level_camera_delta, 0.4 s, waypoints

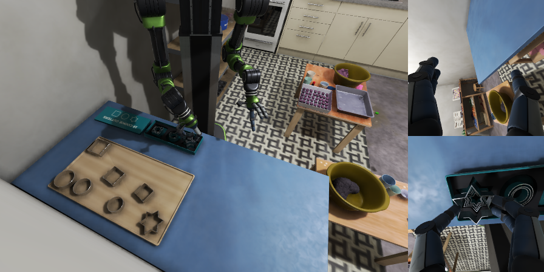R -64 745 613, 0 100 0, -92 0 40, 54, tips 0 -36 146, 12 35 146, -12 35 147. L 277 671 645, 17 32 -93, -6 95 31, 126, tips 0 75 145, 12 -74 147, -12 -74 147. Base. Camera 1612, 1 77 64, 100 -1 0

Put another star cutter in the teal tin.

R499508500500501500485t500506499i500494499m500494499 L500500500 B500500500
